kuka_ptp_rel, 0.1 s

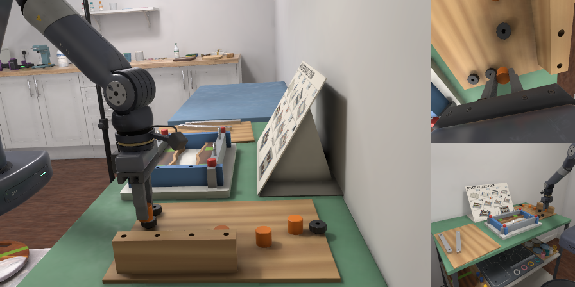R joints 18 47 85 0 48 -19, 512 -145 64, 0 0 -100, 2 -100 0, 26. Torso joints 509. Base. Camera 736 -790 379, -12 95 -28, 99 11 -7

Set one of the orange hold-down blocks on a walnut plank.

PTP_REL {A1 -2.77, A2 -1.54, A3 1.64, A4 0.01, A5 -0.10, A6 2.76}
GRIP(0.0)
